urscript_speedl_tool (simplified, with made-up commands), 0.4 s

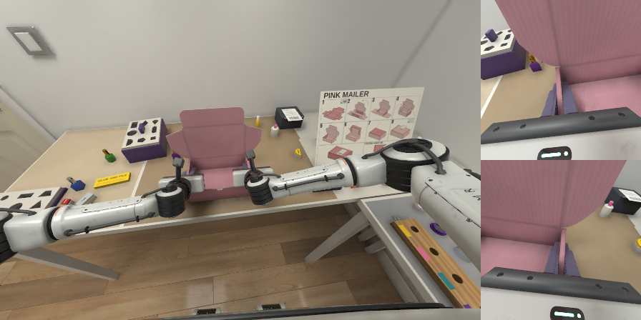R 27 500 440, -10 56 82, 99 0 12, 9. L -196 498 409, -10 55 83, 99 1 12, 10. Base. Head -3 47. Camera 1323, 0 73 69, 100 0 0

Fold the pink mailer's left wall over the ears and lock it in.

right: speedl(in_tool([-0.009, 0.001, 0.004, 0.00, -0.02, 0.01]), a=5)
right: rq_move(194)
left: speedl(in_tool([-0.003, 0.000, 0.000, -0.01, 0.01, 0.00]), a=5)
left: rq_move(194)
set_base([0.000, 0.000, 0.000])
set_head([0.00, 0.00])
